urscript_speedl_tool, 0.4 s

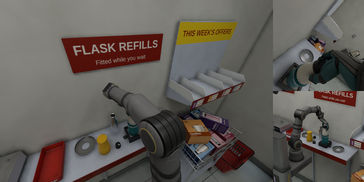R -20 455 459, 0 100 0, 95 0 30, 39, tips 13 13 105, 17 65 105, 3 63 105. Base. Camera 653, 0 54 84, 100 0 0

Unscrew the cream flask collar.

speedl(in_tool([0.000, 0.000, -0.001, 0.00, 0.00, -0.18]), a=5)
rq_move(190)
set_thumb([0.004, 0.050, -0.012])
set_index([-0.003, -0.042, -0.007])
set_middle([0.001, -0.015, -0.004])
set_base([0.000, 0.000, 0.000])
